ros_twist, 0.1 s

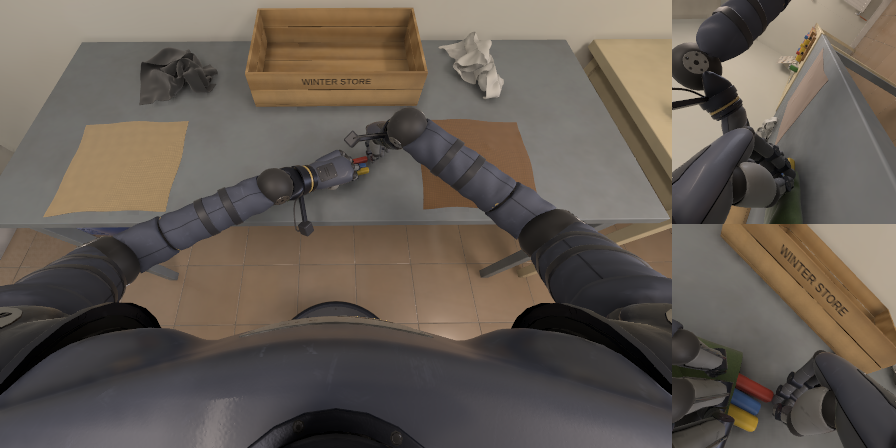R 568 -99 18, -4 0 -100, 98 20 -4, 0, tips 15 41 124, 21 51 126, 4 49 125, -13 51 122, -27 53 109. L 496 -32 24, 50 -29 -82, -18 89 -43, 0, tips 14 -46 123, 21 -53 126, 4 -51 124, -13 -47 122, -28 -49 109. Base. Head 0 66. Camera 109 0 596, 41 0 -91, 0 -100 0

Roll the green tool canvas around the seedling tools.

right_twist: {linear: {x: 0.005, y: 0.007, z: -0.004}, angular: {x: 0.00, y: 0.59, z: 0.04}}
right_gripper: {position: 0.000}
right_thumb: {thumb_x: 0.000, thumb_y: 0.000, thumb_z: 0.000}
right_index: {index_x: 0.000, index_y: 0.000, index_z: 0.000}
right_middle: {middle_x: 0.000, middle_y: 0.000, middle_z: 0.000}
right_ring: {ring_x: 0.000, ring_y: 0.000, ring_z: 0.000}
right_little: {little_x: 0.000, little_y: 0.000, little_z: 0.000}
left_twist: {linear: {x: 0.000, y: 0.000, z: 0.000}, angular: {x: 0.00, y: 0.00, z: 0.00}}
left_gripper: {position: 0.000}
left_thumb: {thumb_x: 0.000, thumb_y: 0.000, thumb_z: 0.000}
left_index: {index_x: 0.000, index_y: 0.000, index_z: 0.000}
left_middle: {middle_x: 0.000, middle_y: 0.000, middle_z: 0.000}
left_ring: {ring_x: 0.000, ring_y: 0.000, ring_z: 0.000}
left_little: {little_x: 0.000, little_y: 0.000, little_z: 0.000}
cmd_vel: {linear: {x: 0.000, y: 0.000}, angular: {z: 0.00}}
head: {pan: 0.00, tilt: 0.00}
